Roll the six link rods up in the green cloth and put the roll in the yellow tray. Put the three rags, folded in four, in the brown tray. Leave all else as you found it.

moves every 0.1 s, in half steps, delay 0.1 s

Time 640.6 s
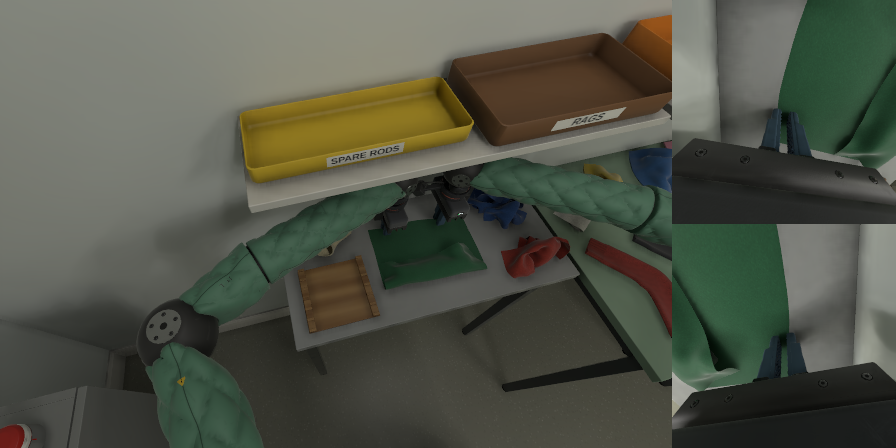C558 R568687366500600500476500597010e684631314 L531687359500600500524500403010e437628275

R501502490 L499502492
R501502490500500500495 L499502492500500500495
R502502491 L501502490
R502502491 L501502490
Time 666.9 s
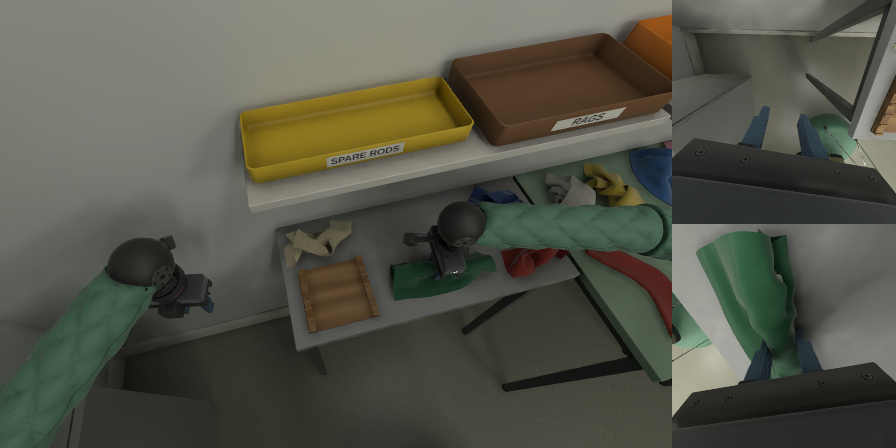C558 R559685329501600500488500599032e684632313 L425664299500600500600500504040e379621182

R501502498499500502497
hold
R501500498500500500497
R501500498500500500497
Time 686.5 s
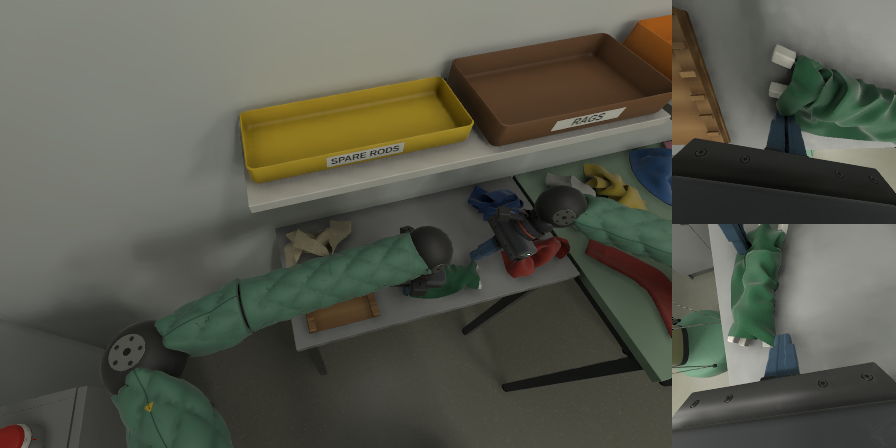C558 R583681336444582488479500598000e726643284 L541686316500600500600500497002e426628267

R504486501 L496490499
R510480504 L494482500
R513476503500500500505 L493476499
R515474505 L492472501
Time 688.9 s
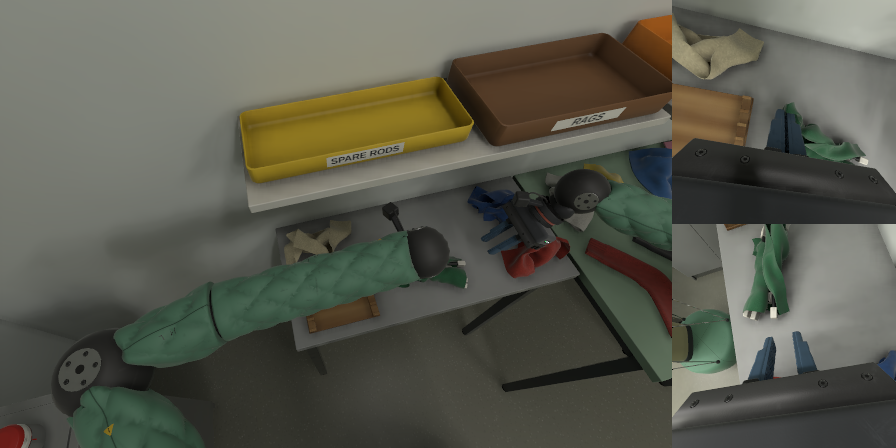C558 R589672338444582488479500598025e729640282 L530668336489587549598501521002e419617261

L497498497501500498500
hold
hold
hold
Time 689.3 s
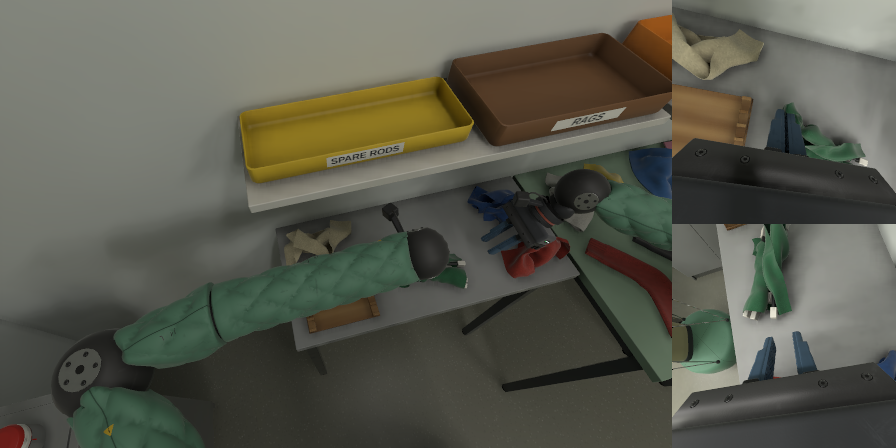C558 R589672338444582488479500598025e729640282 L530668336489586549598500521002e419618261

hold
R496500499500502497500
R492502501499504492500
R487504502499504489500
R486506504499506489500
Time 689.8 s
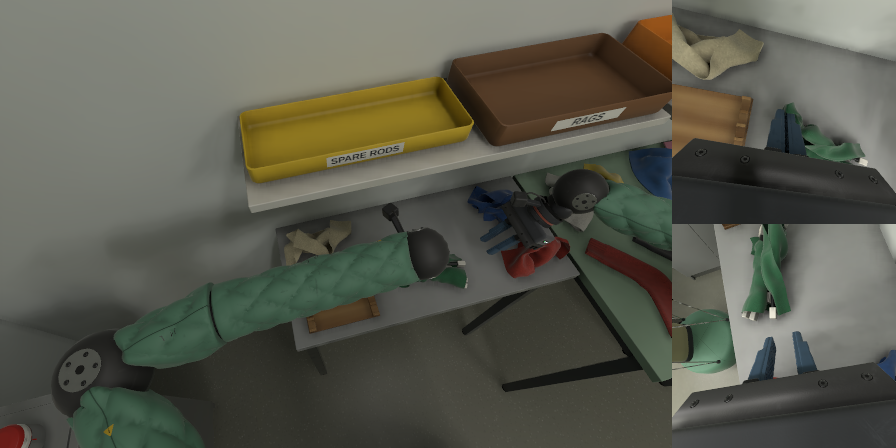C558 R588673339446584489481501598025e727640284 L530668336489586549598500521002e419618261

R486508501499506489500
R487508502500506487500e471490528
R485506503500506487500e471492528 L500496497
R486504504499506489500
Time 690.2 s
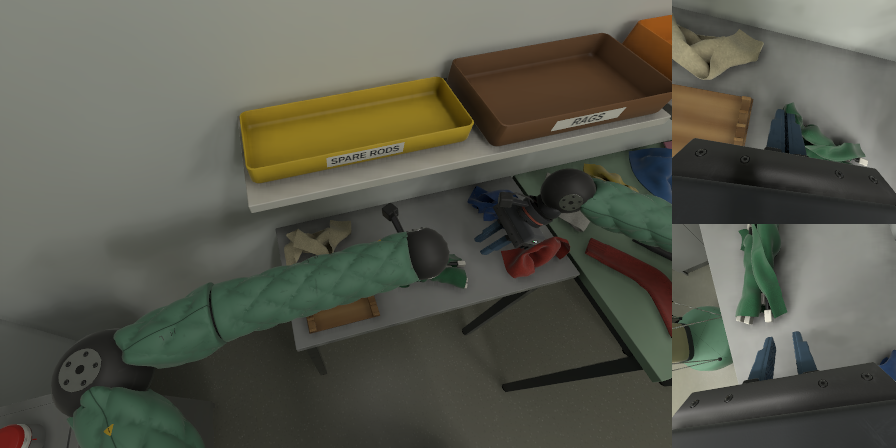C558 R586675340453588490485503599025e723638288 L530668336489586549598500521002e419618261

R489504501499504492500
R492502501499504492500
R496500499
hold
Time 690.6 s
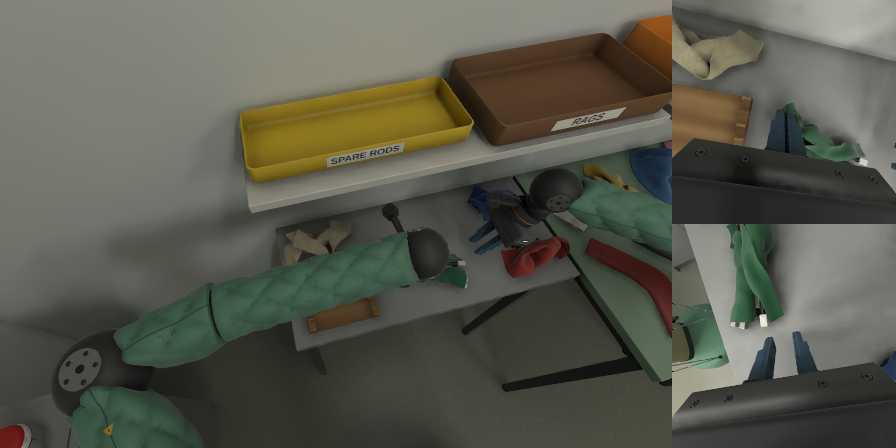C558 R584676340458590491488504599025e720637291 L530668336489586549598500521002e419618261

hold
hold
R493498499502502491503
R486500498503506484504
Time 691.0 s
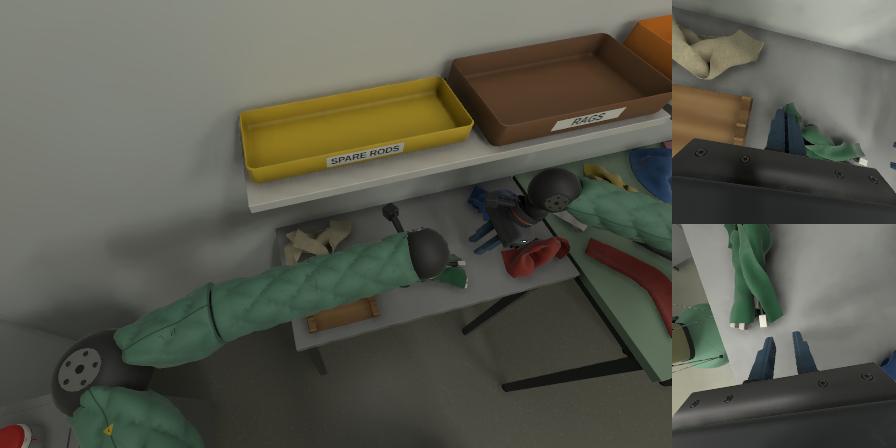C558 R583676341460591491489505599025e719637292 L530668336489586549598500521002e419618261

R479502497504508477500
R478502494504510471500
R477502496505512467500
R477502496505512467505
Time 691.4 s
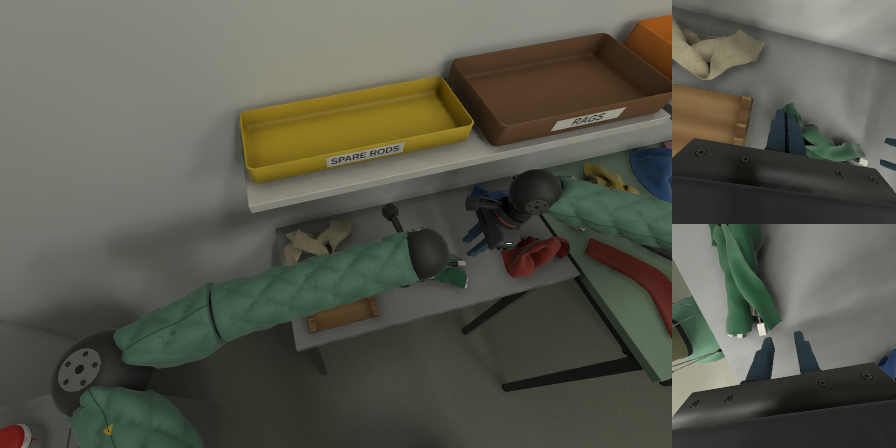C558 R579678340478597496497503600029e709633299 L530668336489586549598500521002e419618261

R477502496505510470500e432476545
R478500494505508473500
R484502494503506479500
R488504495502504486500
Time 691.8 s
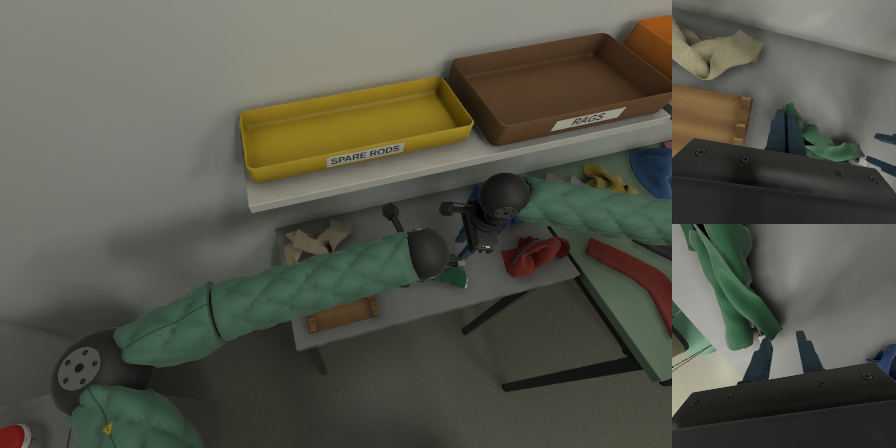C558 R576678340495600500503500600034e700629305 L530668336489586549598500521002e419617261

R494506498
R494508498
R497514497
R497518497
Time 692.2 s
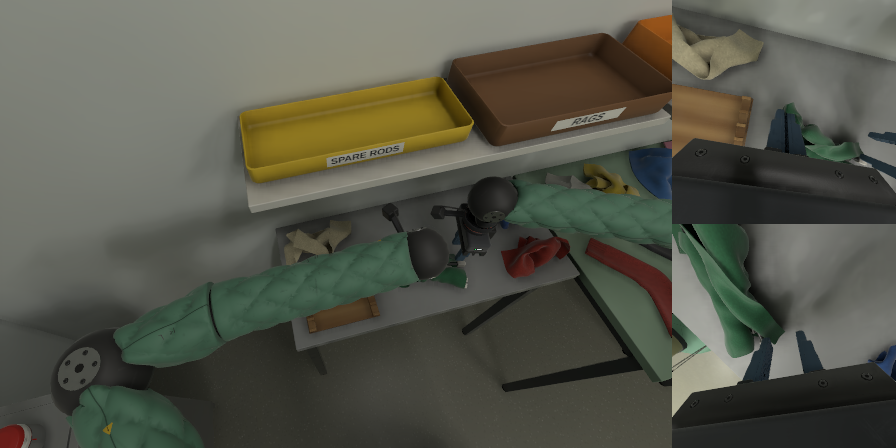C558 R574680340500600500505500600034e696629308 L530668336489586549598500521002e419617261

R497520497
R497516497
R497518497500500500503
R498520499
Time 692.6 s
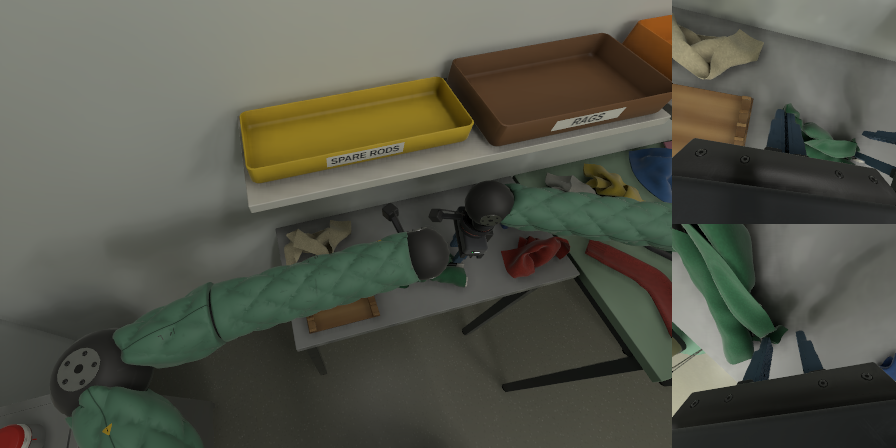C558 R574683339499600500504500600034e696630308 L530668336489586549598500521002e419617261

R498522499
hold
hold
hold
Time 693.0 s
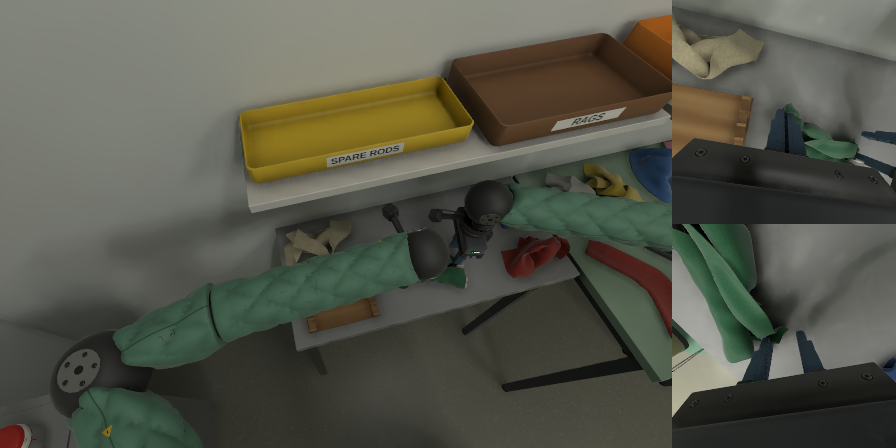C558 R574684339499600498504502600038e696631308 L530668336489586549598500521002e419617261

R500518503
hold
hold
hold
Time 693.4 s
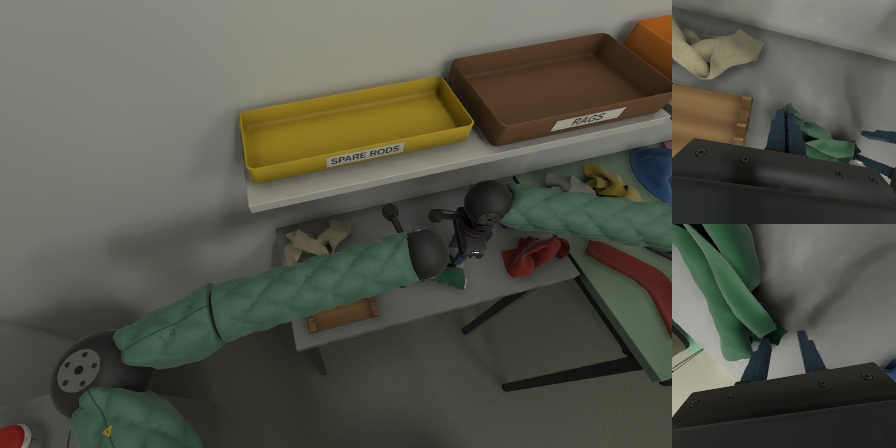C558 R574684339499600498504502600038e696631308 L530668336489586549598500521002e419618261

R500516503506502500497
hold
R500514503
R500506503
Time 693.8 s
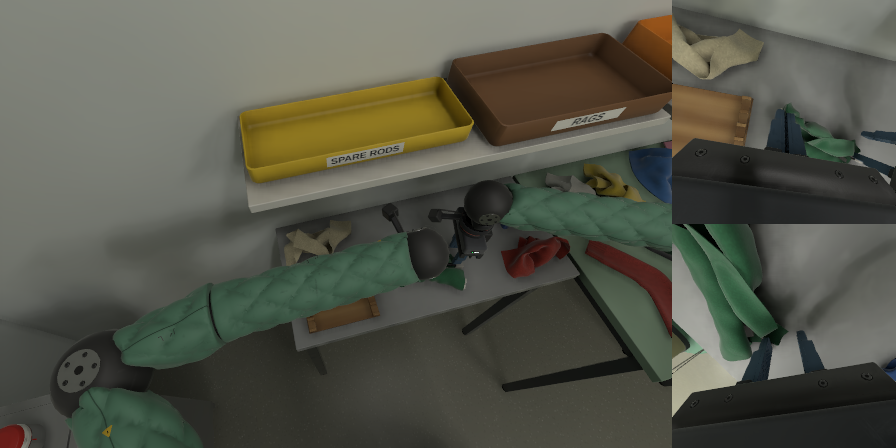C558 R574684339499600498505502600036e696631308 L530668336489586549598500521002e419618261

R502496504
R503486503
R504476501
R503472500
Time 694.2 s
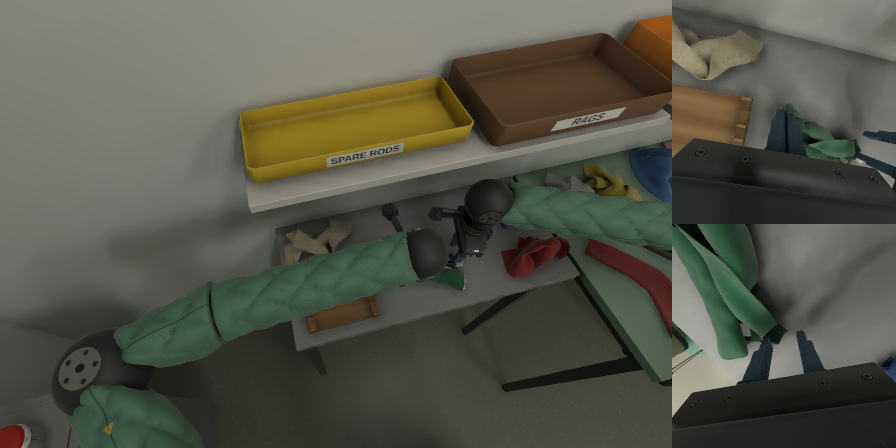C558 R574682340500600499505501600035e696630308 L530668336489587549598500521002e419617261

R504476501e499488502
R507482504500498503500 L498494499
R512486505499496507500 L499490502502500501500
R517490504498494511500 L502482504504500501500
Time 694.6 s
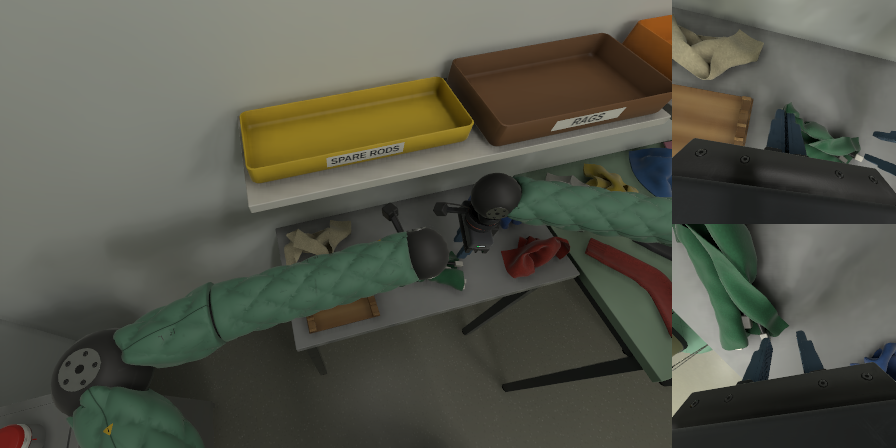C558 R576678341497600500504501600035e698628306 L529667336489586549598500521002e419617261

R522490506498494514500 L503478505507500501500
R526490507497492519500 L503474505509498502500
R528492508497490521500 L502472507509498502500
R528492508499490523500 L502470507509500502500
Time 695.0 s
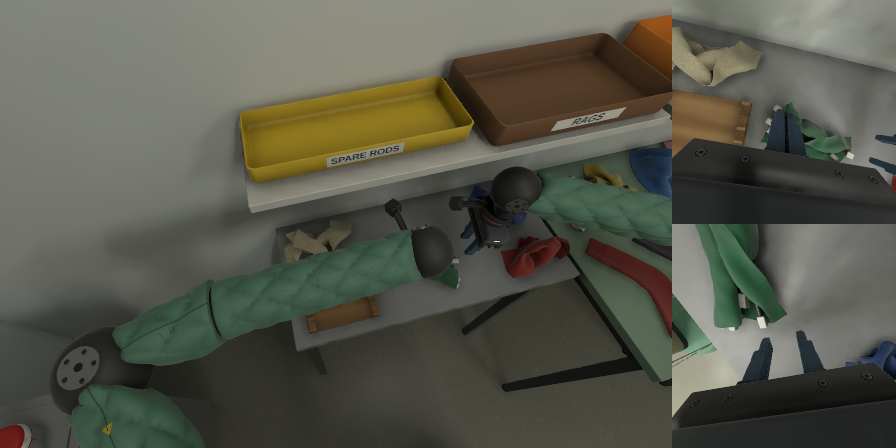C558 R580677342487599497499502600035e705630303 L530664338488584553598500522002e420616261

R526492507497490521500 L501468508510500501500
R524492505497492521500 L501468508511500502500e503490503
R522492506497492519500 L501470508511500502500e503490503
R517494504498494514500 L502474507509500502500e505490504
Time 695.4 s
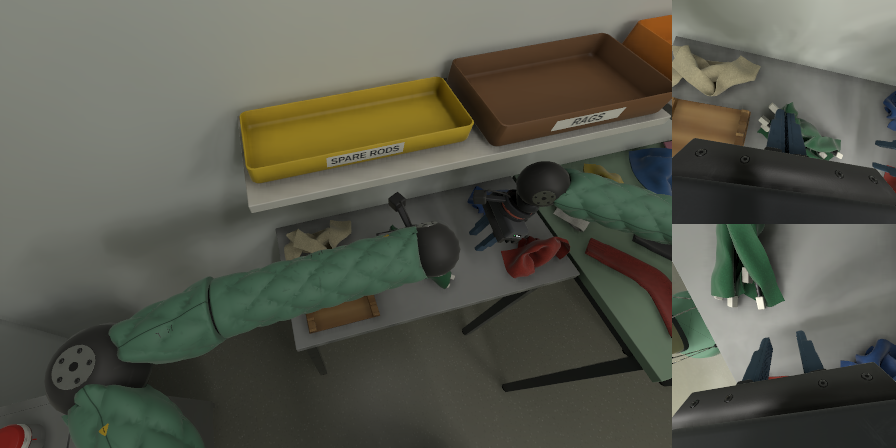C558 R586676344471595494491503600035e716634294 L531657340487579560598500521002e421612262

R510494504499496510500 L500476506507500501500
L500480503504500501500
R500496497 L500486500504500501500
hold
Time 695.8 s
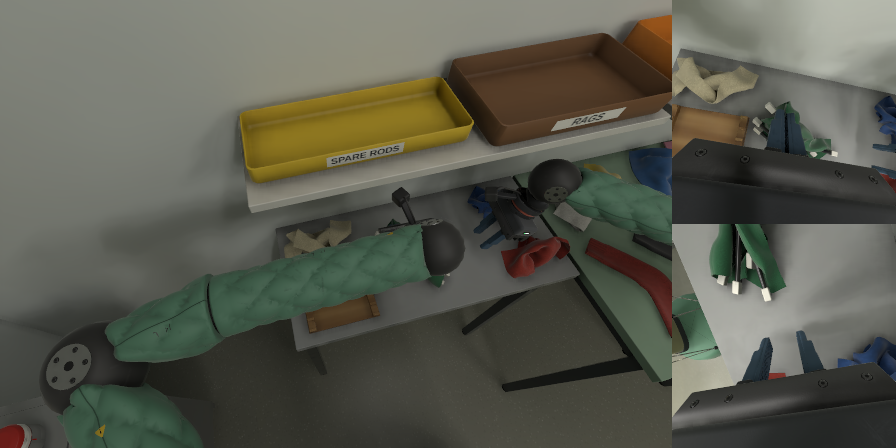C558 R588675345466594493489503599035e718635292 L531653341486577563598500521002e421610262

L498496499
R498498499
hold
hold
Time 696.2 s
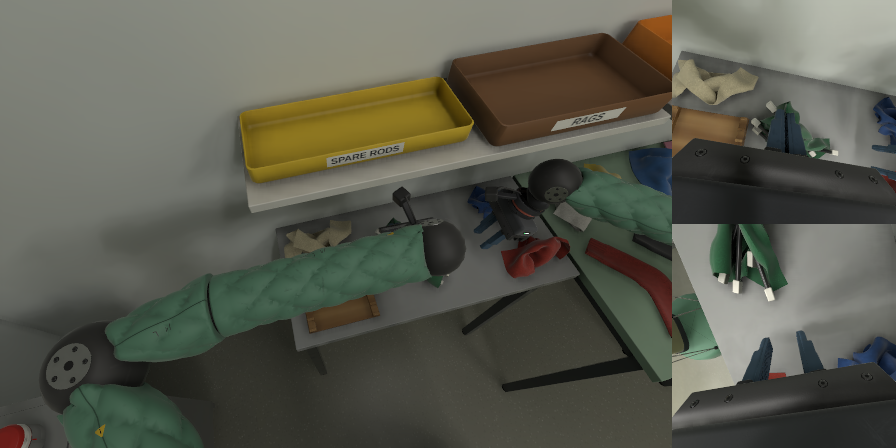C558 R588675345467594493489503599035e719635292 L531653342486576563598500521002e421610262

hold
R493496499500502500500
R487496500498504499500
R480498501498508496500
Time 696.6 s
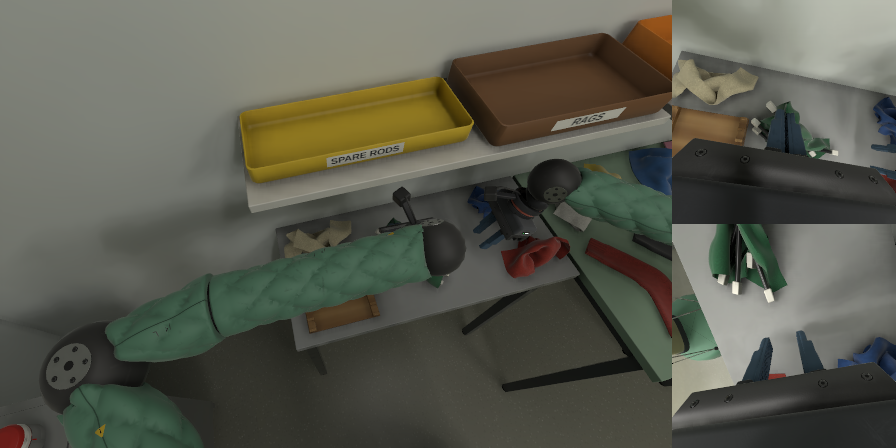C558 R587675345466594493490504599035e718635292 L531653341486576563598500521002e421610262

R477498502498510496500
R476498503498510496500
R476498503497510495500
R472498502497512495500 L500496497
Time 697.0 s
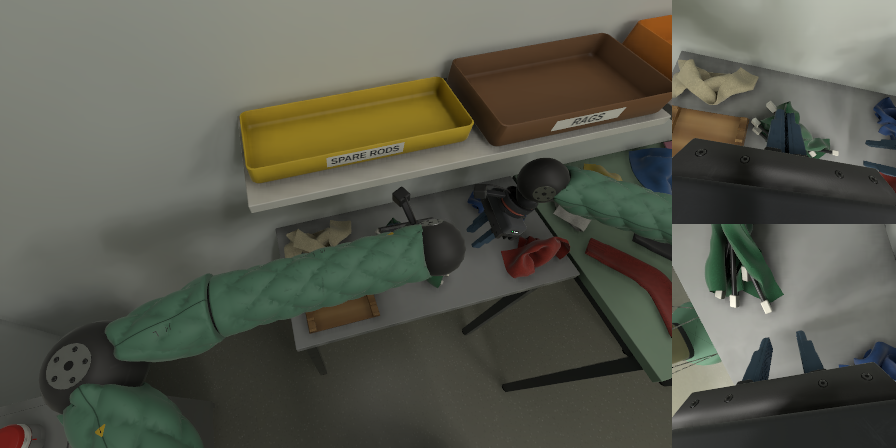C558 R582676346469595493498506600035e713635297 L531653342486576563598500521002e421610262

R472498502497512495500e469494523
R473496503500512494500
R475496505500510494500
R477498502498510496500
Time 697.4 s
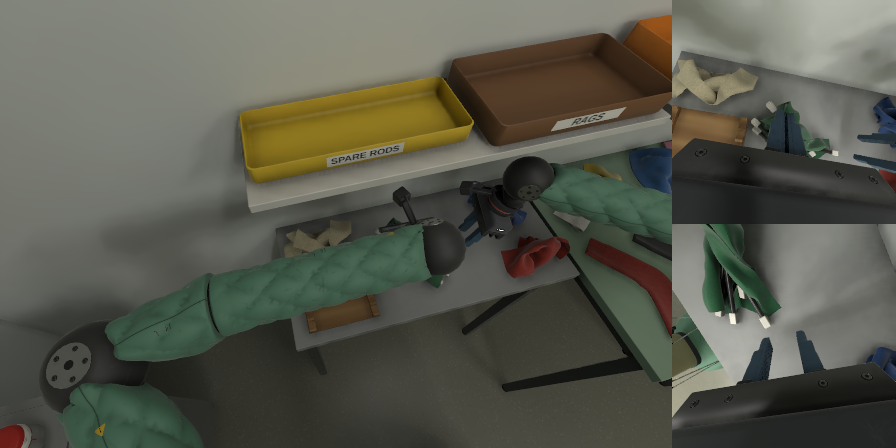C558 R577676347472596495506507600035e709633300 L531653341486576563598500521002e421610262

R477498502498508496500
R483496501498508496500
R487496500
R493496499
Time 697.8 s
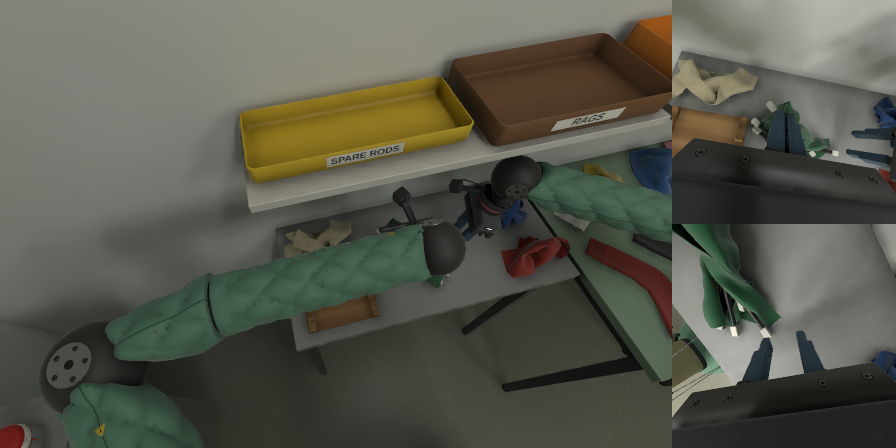C558 R574676348475597494512509599035e704632303 L531653342486576563598500521002e421610262

R496496499500502500500
hold
hold
R500498497
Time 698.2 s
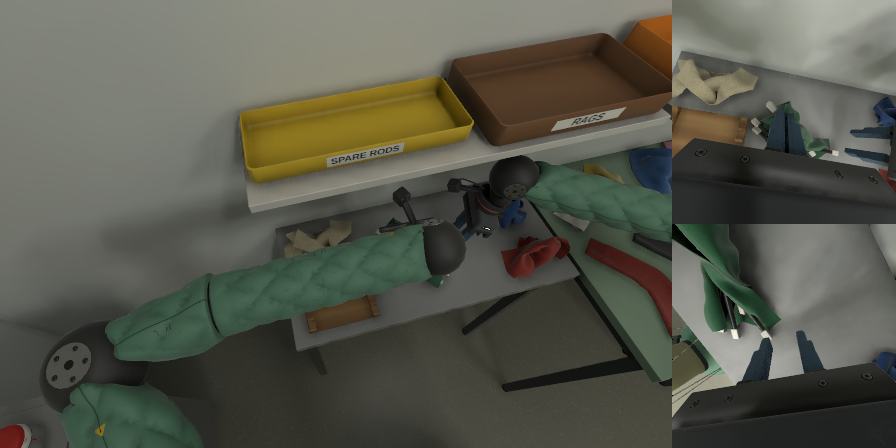C558 R573676348474597494513509599035e703632303 L531653341486576563598500521002e421610262

hold
hold
R497496497500506497500
R494498498500514497500
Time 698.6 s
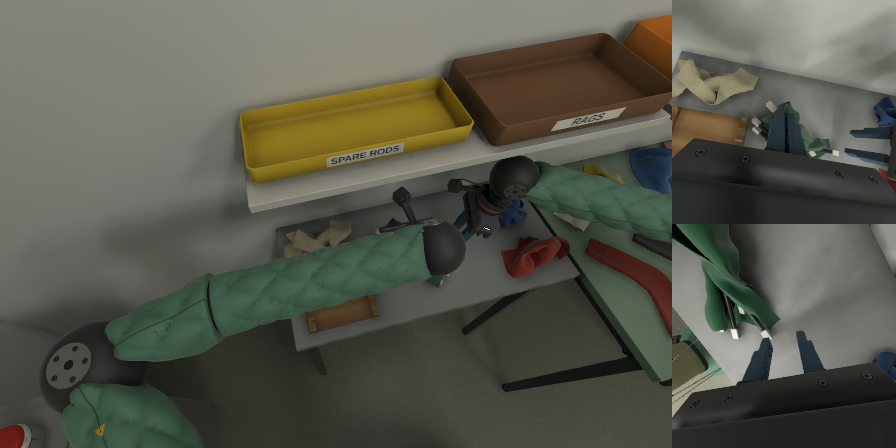C558 R573676348475597495513509599035e704632303 L531653341486576563598500521002e421610262

R490498496498522496500
R490498496497526495500
R490498496498528493500
R490500496498530493500
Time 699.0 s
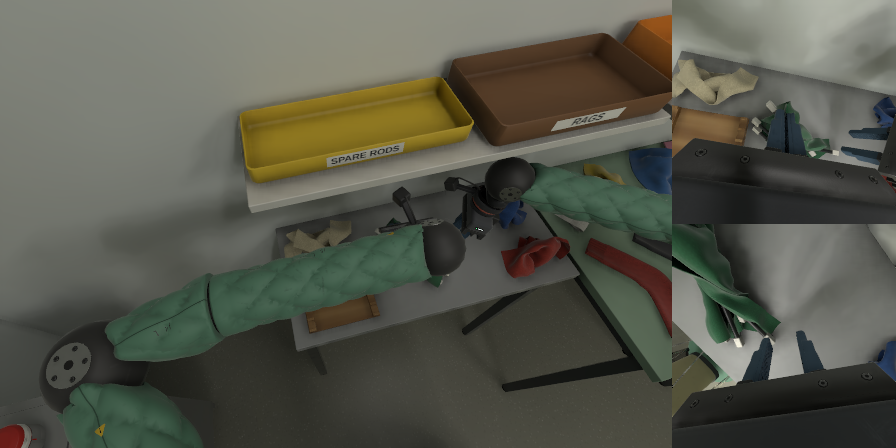C558 R571676348478597497531510594035e701632305 L531653341486576563598500521002e421610262

R487500497498532493500e477492514
R487500497498534493500
R485498495497538492500
R488496495497538492500
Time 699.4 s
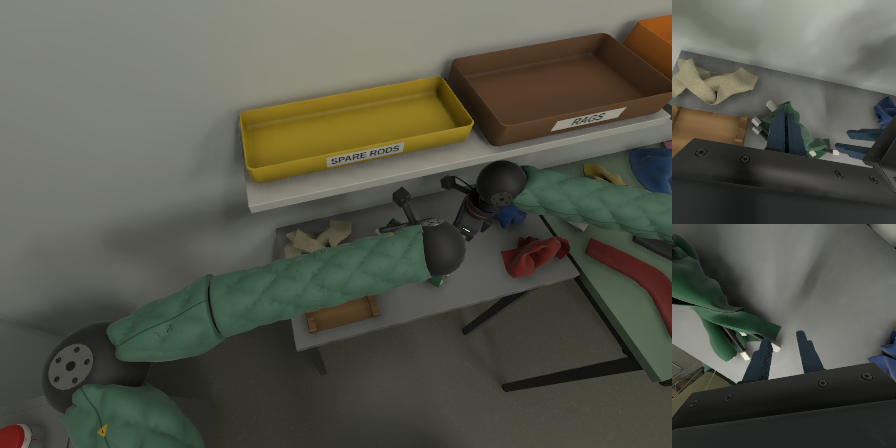C558 R569677347483598500554509583035e698629307 L531653342486576563598500521002e421611262

R488500495497538492500
R487500494497538492500
R485500495497538492500
R488500495497538492500
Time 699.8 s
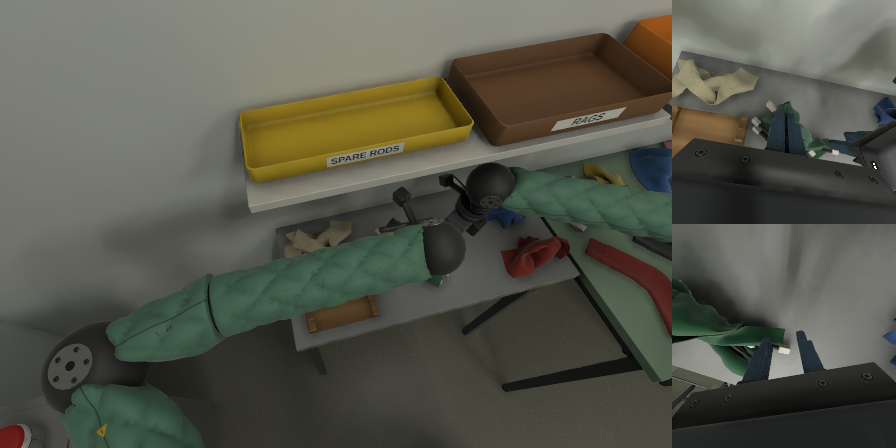C558 R566677347489599502576507565035e693628309 L531653341486576563598500521002e421611262

R488500495497536492500
R488500495498534493500e473492513
R488500495498532493500e473492513
R491500495498530493500
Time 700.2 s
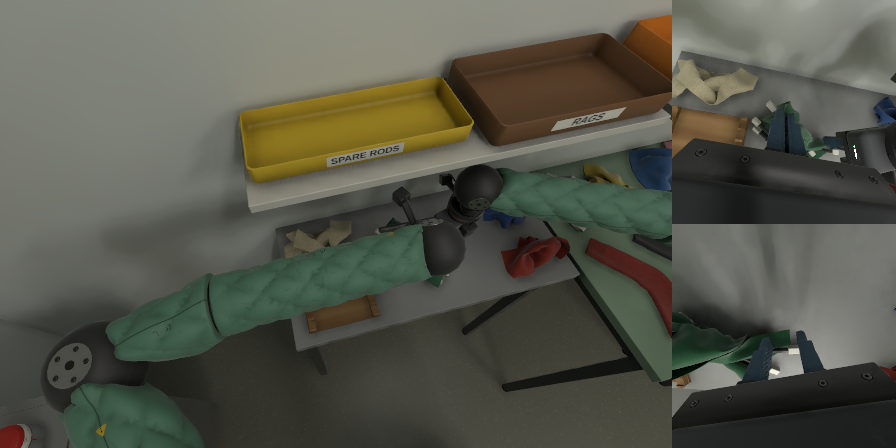C558 R564678346494600502590504544035e689626311 L531653342486576563598500521002e421610262

R491502495497528495500
R493500496498524496500
R493502496498520496500
R493502496498516496500
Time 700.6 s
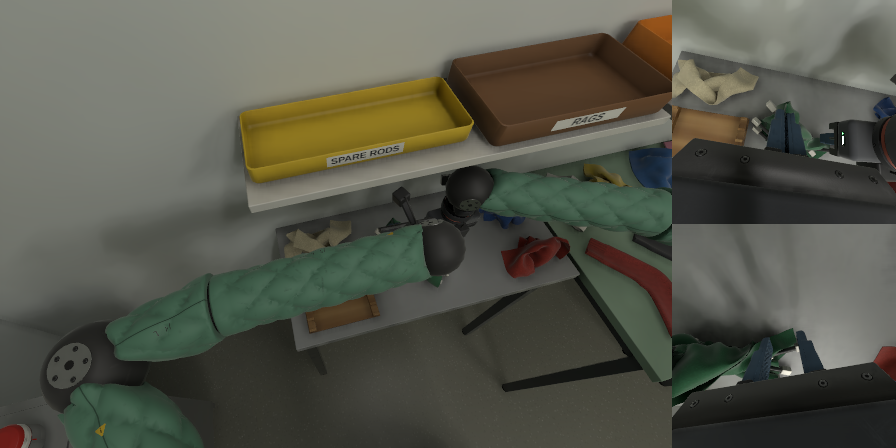C558 R563679346498600501596501527035e685626313 L531653341486576563598500521002e421610262

R495502496500512497500
R497502497500508497500
R500506497
R500510497
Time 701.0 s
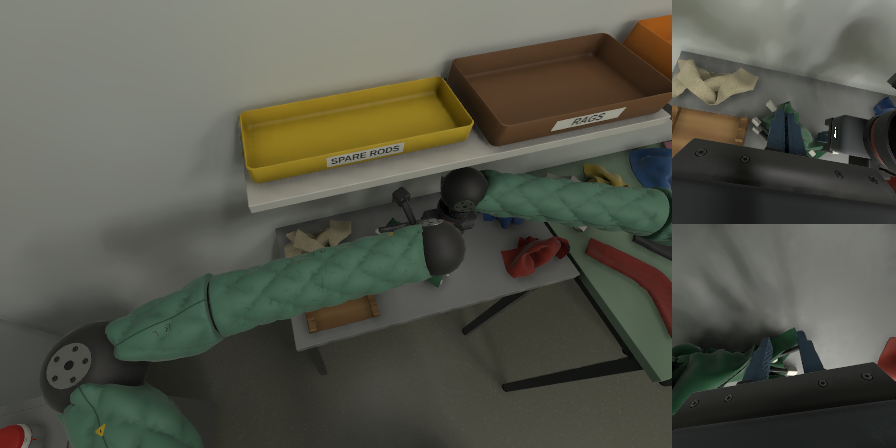C558 R562680346500600500598500521035e684626314 L531653341486576563598500521002e421610262

R500514497
R500516497
R500518497
R501518496
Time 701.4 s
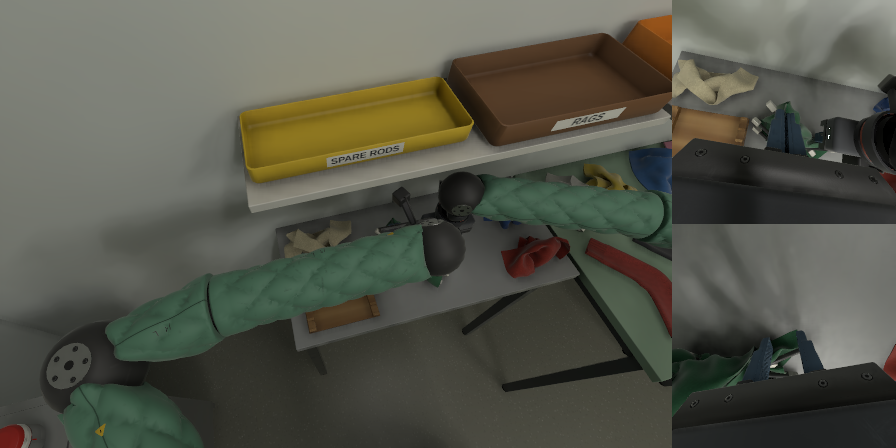C558 R562684345500600500598500521035e684628314 L531653341486576563598500521002e421610262

R500516497
R500512497
R500506497500500500497
R500502497500500500496
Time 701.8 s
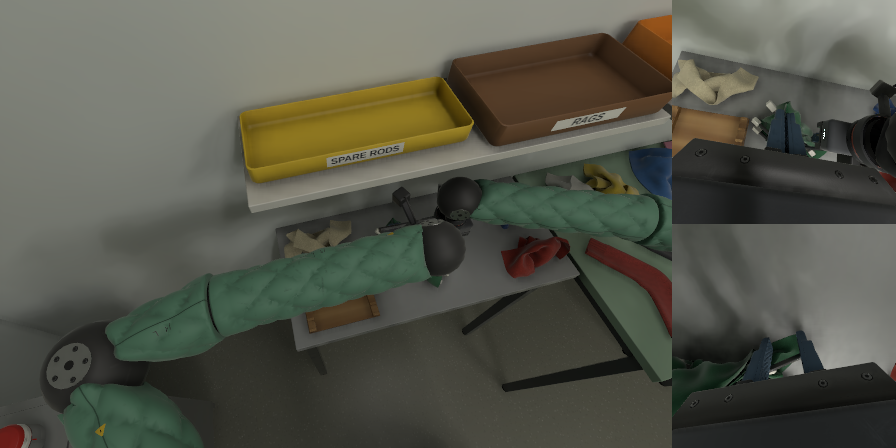C558 R562687345500600500598500521032e684630314 L531653341486576563598500521002e421610262

hold
R500502497500500500503
hold
hold
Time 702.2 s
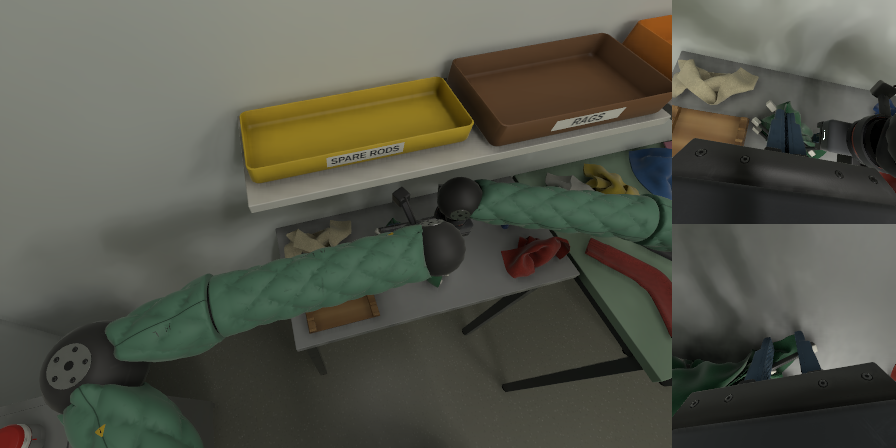C558 R562687345500600500598500521034e684630313 L531653341486576563598500521002e421610262

R498502499500500500490
R498502499500500500490
R497502497500500500490
R495502496500500500490
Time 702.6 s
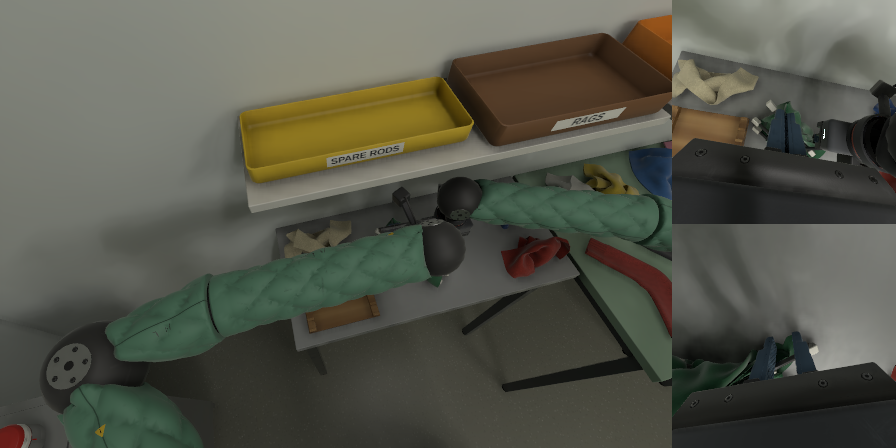C558 R562687345500600500598500521016e684630314 L531653341486576563598500521002e421610262

R495502496500500500497
R495502496500500500493
R494502495
R495502496500500500495
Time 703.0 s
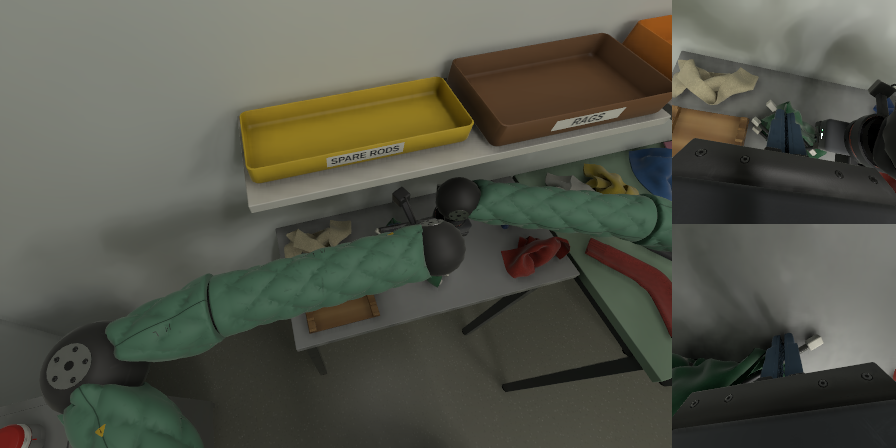C558 R561687345500600500598500521004e683630314 L531653341486576563598500521002e421610262

R495502496
hold
hold
hold
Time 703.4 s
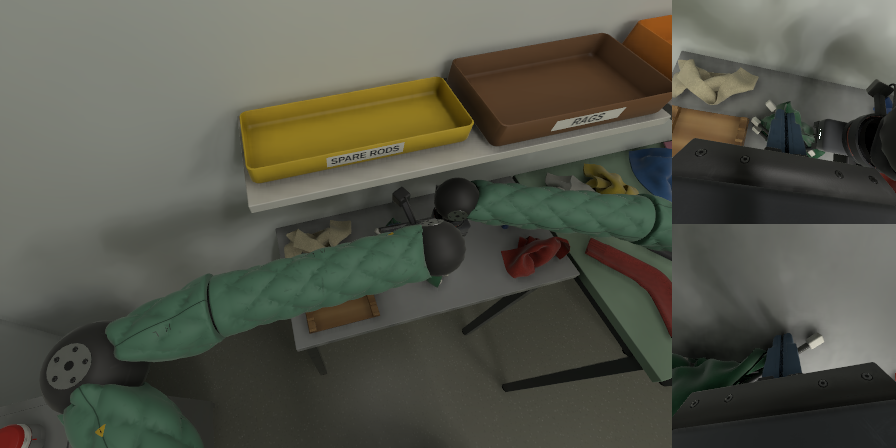C558 R560687345500600500598500521002e683630314 L531653341486576563598500521002e421610262

hold
R497498503504500501500 L499502502
R496494510509500502500 L497508503
R497490516511500502500e496496502 L499514504
R498484517513500503500e500492500 L498516506
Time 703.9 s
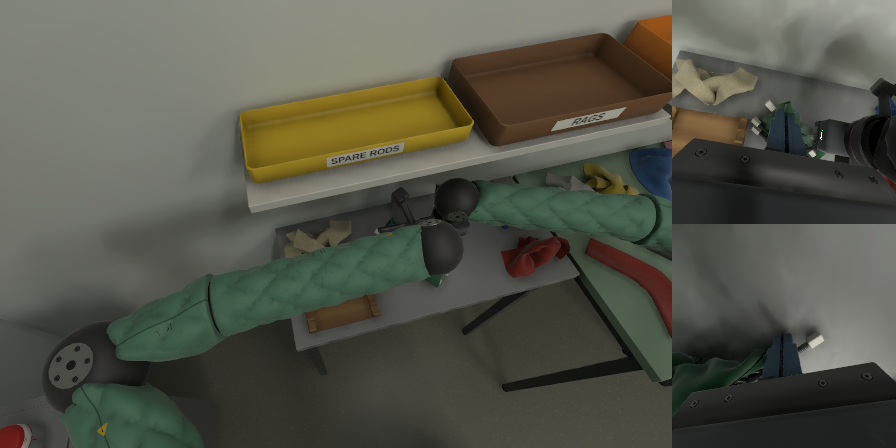C558 R560686347499600504598500521002e683629314 L531655342486576563598500521002e421611262

R500480518515500505500 L498518506
R500482518516500503500 L498518506
R503482518517500502500 L498518509
R507480519519500503500 L498514509
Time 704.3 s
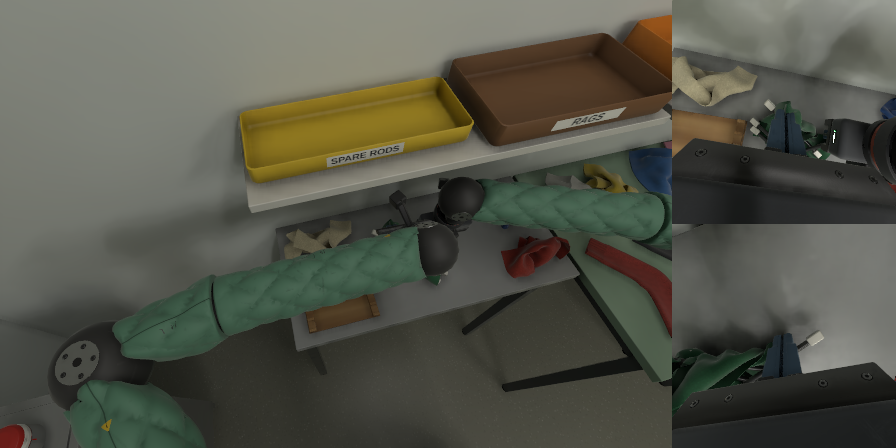C558 R560683350497599514598500521002e684628314 L530659344486576563598500521002e421613262

R511480520520500504500 L498512509
R516480522522500506500 L498510509
R520480523524500505500 L496510510
R523480522524500505500 L496510510
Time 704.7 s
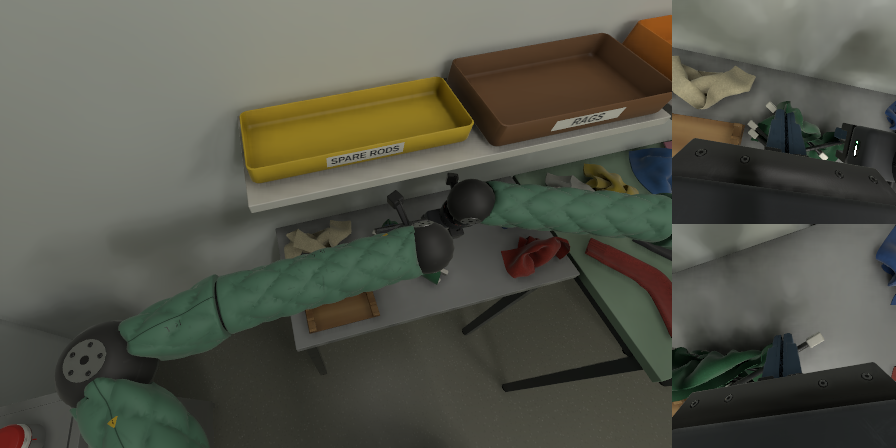C558 R563679356493595530598500521002e690626311 L530662347486576563598500521002e422615263

R523478520523500504500 L495508512
R527478521522500506500e529498485 L494508513
R524480518520500504500e525498487 L492506512
R524480515520500504500e525502487 L494506510e503508503
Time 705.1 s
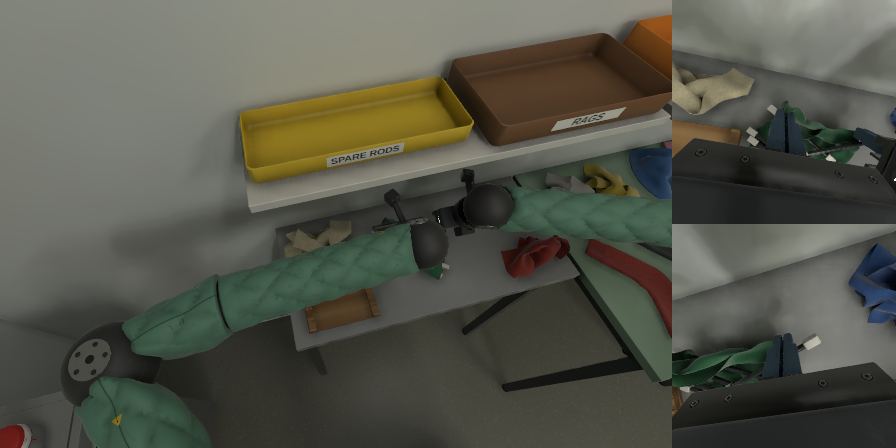C558 R568676360490590543598500521002e695625308 L529664349486576563598500521002e422617263

R522480514519500503500 L494506510
R525478514516500503500 L495504512
R525480511513500503500 L494508510
R525480511513500503500 L494506510
